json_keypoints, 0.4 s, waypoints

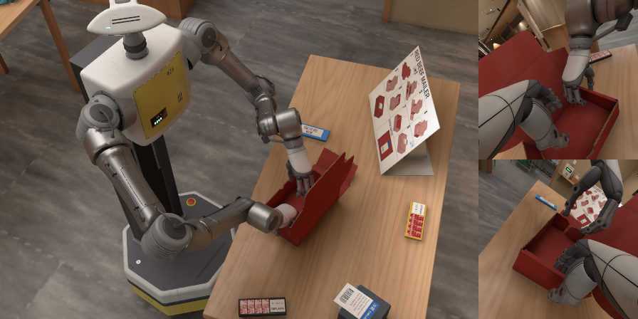R 556 11 53, 1 0 -100, 13 99 0, 38, tips 14 24 134, 25 78 135, 6 78 135, -11 79 131. L 533 129 137, -1 -7 -100, -87 50 -3, 51, tips 13 -17 134, 25 -84 136, 7 -84 135, -11 -85 132. Base. Camera 1035 -786 1592, -39 49 -78, 82 57 -5
{"right": {"points": [554.9, 10.6, 172.9, 551.9, -18.1, 52.8, 559.4, 39.8, 53.0], "thumb": [14.1, 23.5, 134.2], "index": [24.9, 77.9, 135.1], "middle": [6.2, 78.4, 135.3], "ring": [-11.4, 78.8, 131.1]}, "left": {"points": [534.9, 137.2, 256.5, 502.7, 146.4, 135.9, 564.2, 110.9, 137.7], "thumb": [13.1, -17.2, 134.4], "index": [24.9, -84.4, 135.6], "middle": [6.6, -84.5, 135.2], "ring": [-11.2, -84.6, 131.6]}, "base": [0.0, 0.0, 0.000]}

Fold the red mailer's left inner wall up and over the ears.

{"right": {"points": [553.6, 25.1, 230.7, 545.0, -9.1, 110.7, 562.6, 59.4, 110.7], "thumb": [13.2, 16.3, 134.2], "index": [24.9, 85.2, 135.6], "middle": [6.3, 85.4, 135.3], "ring": [-11.4, 85.9, 131.2]}, "left": {"points": [556.8, 236.8, 258.1, 530.7, 244.7, 135.9, 579.5, 193.1, 143.0], "thumb": [12.6, -17.4, 134.3], "index": [24.9, -84.7, 135.5], "middle": [6.4, -85.1, 135.6], "ring": [-11.2, -83.9, 131.7]}, "base": [-0.1, -0.1, 0.000]}
